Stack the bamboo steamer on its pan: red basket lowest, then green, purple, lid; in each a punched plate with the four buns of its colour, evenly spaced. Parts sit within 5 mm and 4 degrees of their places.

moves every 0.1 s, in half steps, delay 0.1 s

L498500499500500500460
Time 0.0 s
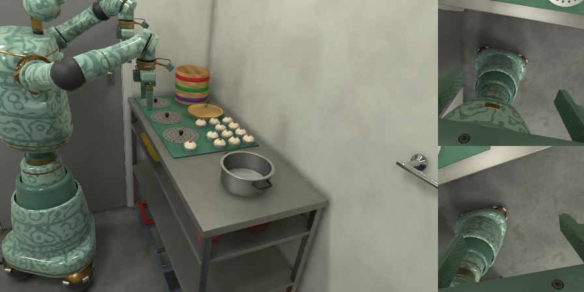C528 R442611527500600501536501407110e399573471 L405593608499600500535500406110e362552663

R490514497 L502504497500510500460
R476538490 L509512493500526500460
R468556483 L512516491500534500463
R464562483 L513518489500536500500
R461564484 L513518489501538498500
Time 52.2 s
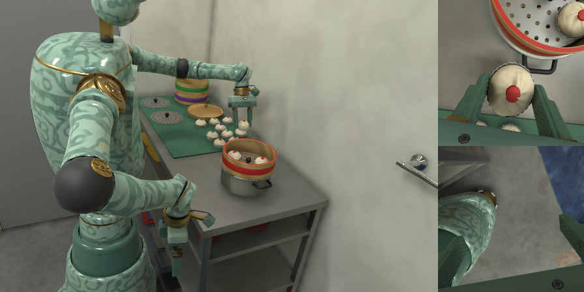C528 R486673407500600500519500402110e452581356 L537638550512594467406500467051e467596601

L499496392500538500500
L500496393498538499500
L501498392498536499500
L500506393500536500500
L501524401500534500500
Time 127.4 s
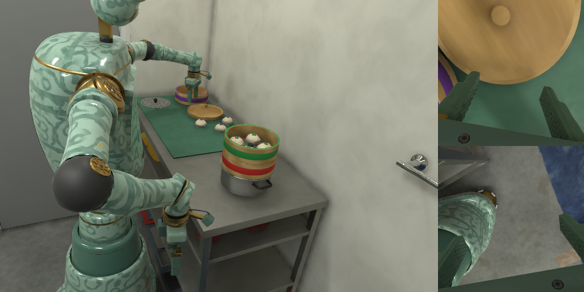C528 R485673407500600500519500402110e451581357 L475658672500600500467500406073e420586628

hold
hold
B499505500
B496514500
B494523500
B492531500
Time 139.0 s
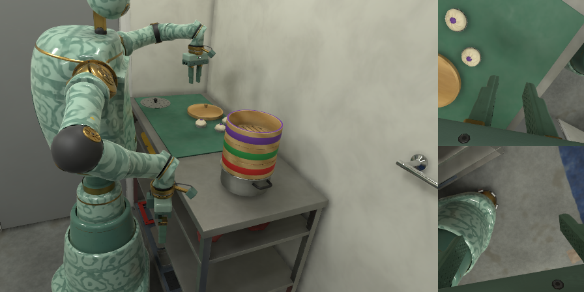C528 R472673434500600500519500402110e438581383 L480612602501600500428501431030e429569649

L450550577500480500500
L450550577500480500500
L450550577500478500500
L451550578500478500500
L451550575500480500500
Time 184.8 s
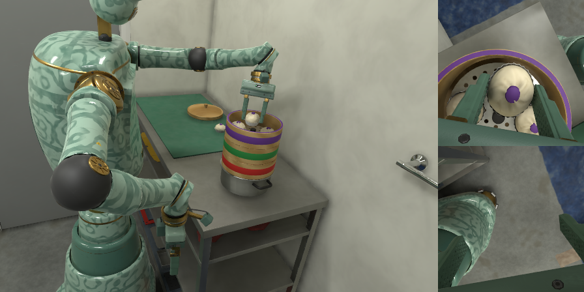C528 R484673408500600500519500402110e450580357 L538610499490594466404499527051e487575559

L503562499
L499536502
L497512501
hold
hold
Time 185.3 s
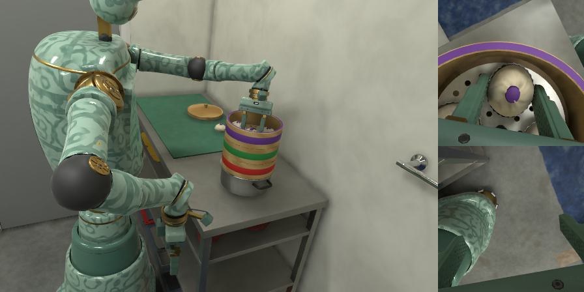C528 R484673408500600500519500402110e450580357 L538623499490593466404500527051e486584560

L501508503
L500516504
hold
L499502502
hold
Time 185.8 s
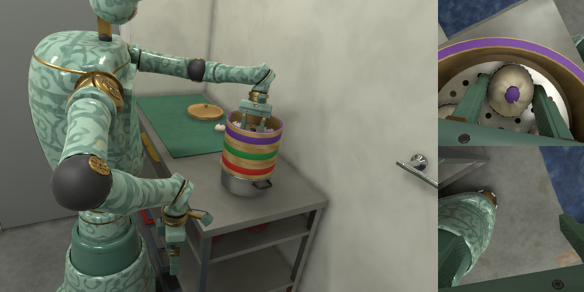C528 R484674408500600500519500402110e450580357 L538625499490593466404500527051e486585560

hold
L500500500500500500522
hold
hold
hold
L499476502
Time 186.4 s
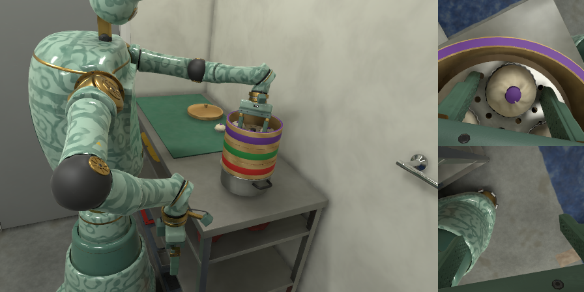C528 R484674408500600500519500402110e450580357 L538625499490593466404500526073e486585560

L497436505
L495412520503498499500
L491410543505498499500
L484430570505500499500
L484460595507502500500
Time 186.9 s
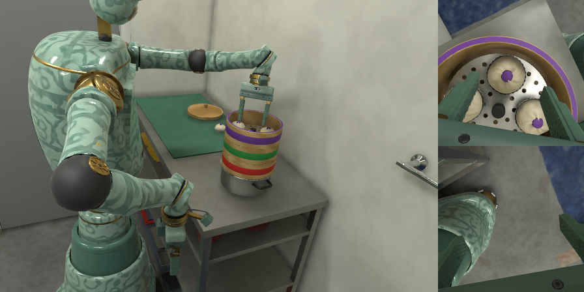C528 R484674408500600500519500402110e450580357 L537609504492594467403500526073e486575564

L481486607510500499500
L482506610510500499500
L480522609510500499500
L481532607508500498500
L483542604507502500500
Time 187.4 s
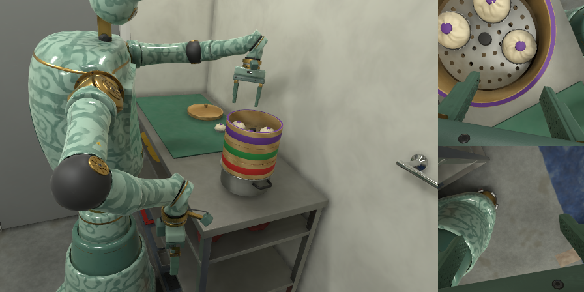C528 R484674408500600500519500402110e450580357 L532605532494597475403501526073e479573586

L482552601509502501500
L484558595510500499500
L484560590508500498500
L486562591508500498500
L486564591508500498500
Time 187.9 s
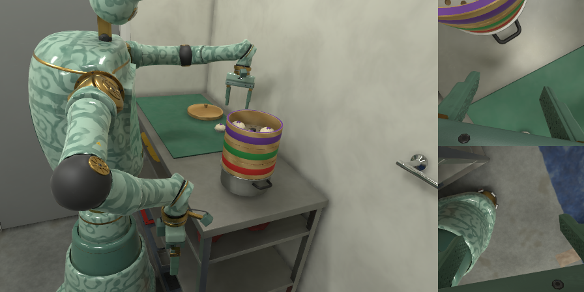C528 R484674408500600500519500402110e450580357 L527620560496598482404501526073e468582602

L485564589508500498500
L485564589508498498500
L486564591508500498500
L487562590508500498500
L485562589508500498500
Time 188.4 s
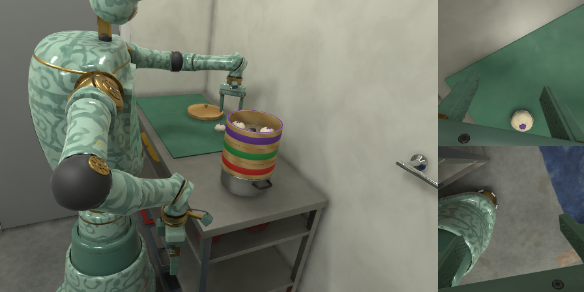C528 R484673408500600500519500402110e450580357 L523638585497599489404500526073e456592612

L484564590508500498500
L487564590506500497500
L487562590508500495500
L487560585509500496500
L487556581508498498500
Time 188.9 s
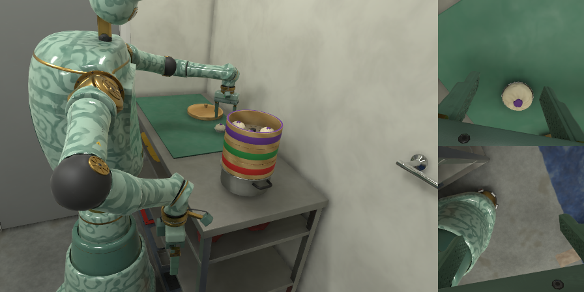C528 R484673408500600500519500402110e450580357 L518656610499600496404500527073e447600616

L490542559505498499500
L496518526504500498500
hold
L501498498
hold
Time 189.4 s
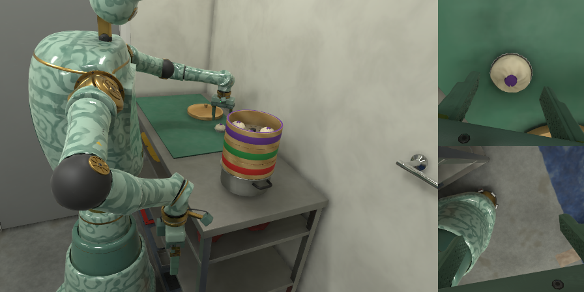C528 R484673408500600500519500402110e450580357 L516665623500600500403500526073e444602616

L500514500
L500540500
L501554498
L500552500
L500536500
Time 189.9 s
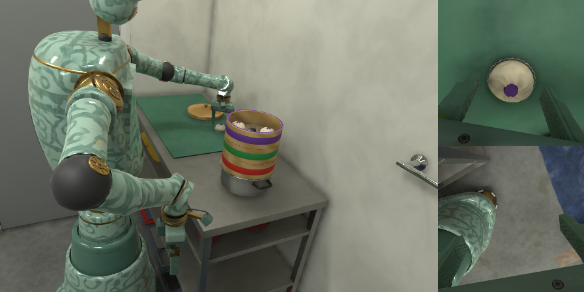C528 R484673408500600500519500402110e450580357 L516672623500600500403500526073e445606614

hold
L500502500
hold
hold
L498498499500500500477
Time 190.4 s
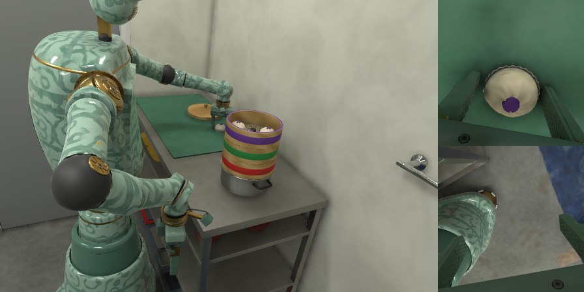C528 R484673408500600500519500402110e450580357 L516677623500600500403500526073e446608613

hold
hold
hold
L502480492
L505446480
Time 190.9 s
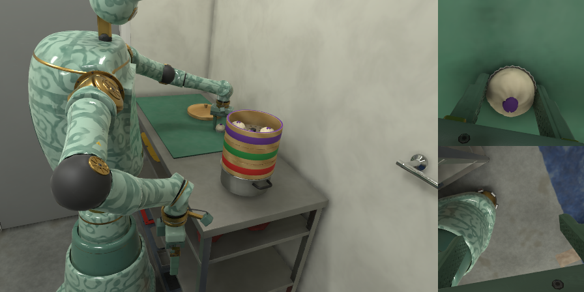C528 R484673408500600500519500402110e450580357 L516677622500600500403500526052e446608613

L511422462
L516420442
L518424430
L520426426
L521428424
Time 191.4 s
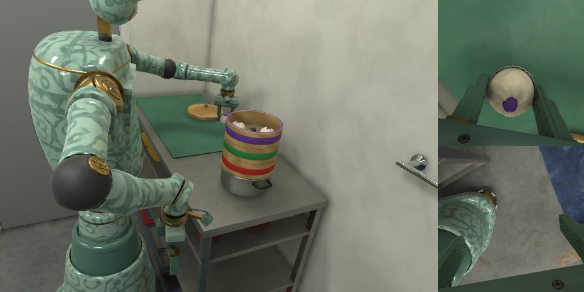C528 R484674408500600500519500402110e450580357 L520657608501600501403500526051e448602614

L521428422
L520426423
L520426423
L521428424
L521428424499500502500
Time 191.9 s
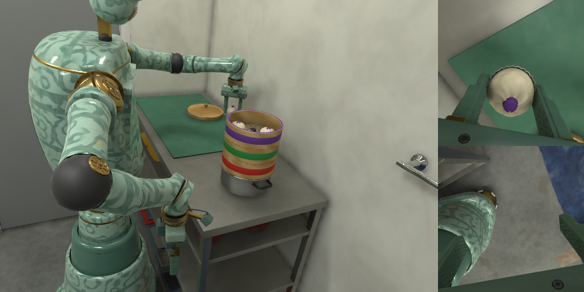C528 R484673408500600500519500402110e450580357 L527637587501600501403500526051e458593610

L520428426
L519428425
L520428423
L521428424
L520428426
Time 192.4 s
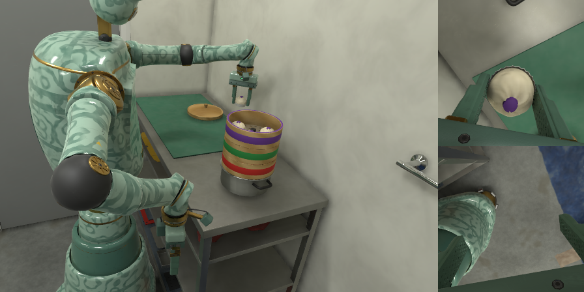C528 R484673408500600500519500402110e450580357 L533617567500600501403500526051e470580600

L520428426
L520428426
L520430426
L520428426
L521428424
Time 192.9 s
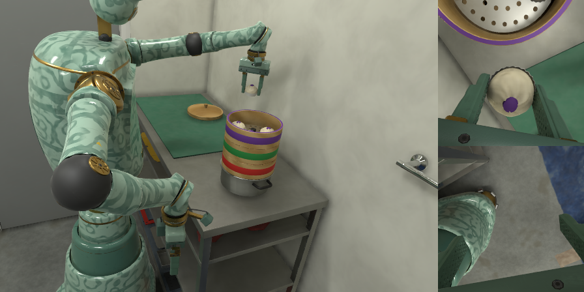C528 R484673408500600500519500402110e450580357 L540597546500600500403500526051e480565583

L520450423
L521486422
L518530438
L512574468
L505600491
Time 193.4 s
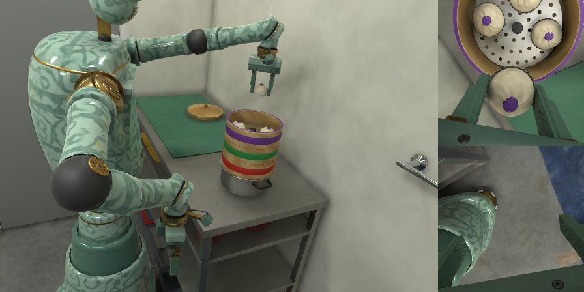C528 R484674407500600500519500402110e450580357 L545594527500600500403500526051e484558560

L502606501498500499500
L500600500
L498592499
L498568499
L499530502
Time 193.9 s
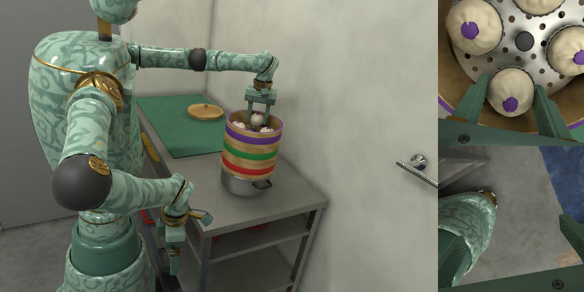C528 R484674408500600500519500402110e450580357 L546622526500600500403500526051e486575565

hold
hold
hold
L497508501
L496516502
L496512502
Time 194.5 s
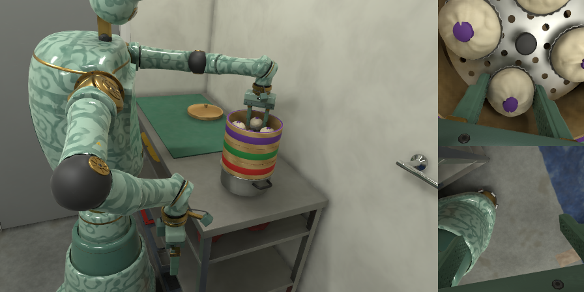C528 R484674408500600500519500402110e450580357 L546624526500600500403500526051e486579565

hold
hold
L500500500500500500522
hold
hold
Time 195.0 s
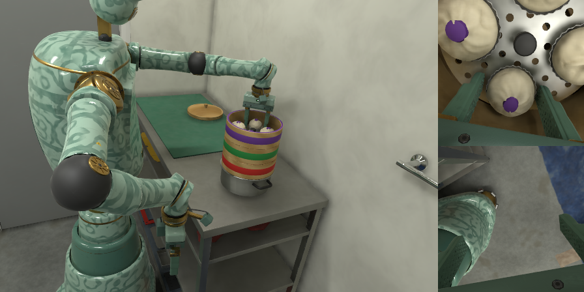C528 R484674408500600500519500402110e450580357 L545626527500600500403500526072e485580566

hold
L497478501
L497440501
L499410502
L498398503
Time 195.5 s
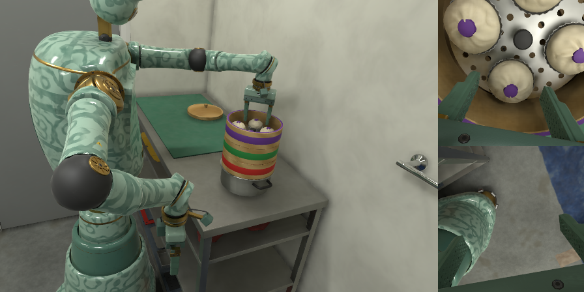C528 R484673408500600500519500402110e450580357 L545617527500600500403500526073e486576566

L493402517500492500500
L486418540500482500500
L480450562499476502500
L475494578499470502500
L472528586499464502500
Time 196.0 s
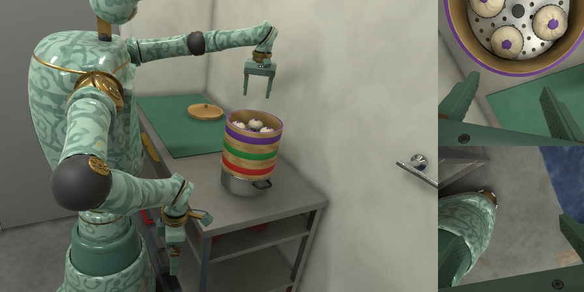C528 R484674408500600500519500402110e450580357 L542597537501600500401501512073e483561571

L473544589499462502500
L474550587500462500500
L472550586500464500500
L472550586499464502500
L472550586499464502500
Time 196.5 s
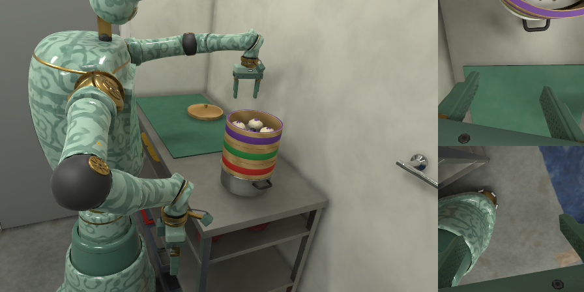C528 R484673408500600500519500402110e450580357 L534609561501600500403501476073e474567594

L472548586499464502500
L472546586499464502500
L472548586502464501500
L473548584502464501500
L473548584500464500500
